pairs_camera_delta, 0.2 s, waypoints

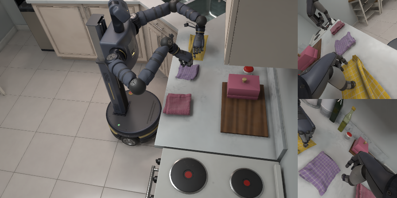R 239 -214 1652, 16 63 76, 98 -1 -21, 12, tips 15 28 125, 15 66 126, 7 44 74, -10 40 66, -22 39 60. L 335 -330 1869, 11 64 76, 28 -76 59, 41, tips 15 -8 124, 15 -86 126, 6 -43 74, -10 -41 66, -21 -39 60. Base. Camera 2196, -11 -63 -77

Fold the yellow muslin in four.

R: position x=-1 y=-1 z=+0 rotation rx=+0.0 ry=+0.3 rz=+0.5 grip=+1 thumb thumb_x=+0 thumb_y=-1 thumb_z=+0 index index_x=+0 index_y=+0 index_z=+0 middle middle_x=+0 middle_y=+0 middle_z=+0 ring ring_x=+0 ring_y=+0 ring_z=+0 little little_x=+1 little_y=+0 little_z=+0 | L: position x=+0 y=+1 z=+4 rotation rx=-0.1 ry=+0.0 rz=-0.1 grip=-1 thumb thumb_x=+0 thumb_y=+0 thumb_z=+0 index index_x=+0 index_y=+0 index_z=+0 middle middle_x=+0 middle_y=+0 middle_z=-1 ring ring_x=+0 ring_y=+0 ring_z=-1 little little_x=-1 little_y=+0 little_z=-1 | base forward=+0 left=+0 turn_left=+0.1
